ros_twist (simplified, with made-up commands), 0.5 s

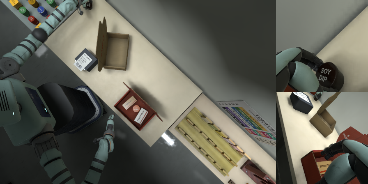R 366 -305 927, 6 7 -100, 64 77 9, 76, tips 13 -5 104, 18 84 106, 4 84 106. L 651 531 804, 10 4 -99, -93 -35 -11, 41, tips 13 -9 105, 18 -64 105, 4 -61 105. Base. Camera 571 -308 2084, 4 7 -100, 85 -53 0

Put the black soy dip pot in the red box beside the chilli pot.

right_twist: {linear: {x: 0.001, y: 0.000, z: 0.000}, angular: {x: 0.00, y: 0.00, z: 0.00}}
right_gripper: {position: 0.076}
right_thumb: {thumb_x: 0.000, thumb_y: 0.000, thumb_z: 0.000}
right_index: {index_x: 0.000, index_y: 0.000, index_z: 0.000}
right_middle: {middle_x: 0.000, middle_y: 0.000, middle_z: 0.000}
left_twist: {linear: {x: -0.068, y: -0.081, z: 0.145}, angular: {x: -0.01, y: 0.02, z: -0.17}}
left_gripper: {position: 0.026}
left_thumb: {thumb_x: 0.001, thumb_y: 0.003, thumb_z: -0.001}
left_index: {index_x: 0.001, index_y: -0.004, index_z: 0.000}
left_middle: {middle_x: 0.000, middle_y: 0.000, middle_z: 0.000}
cmd_vel: {linear: {x: 0.000, y: 0.000}, angular: {z: 0.000}}
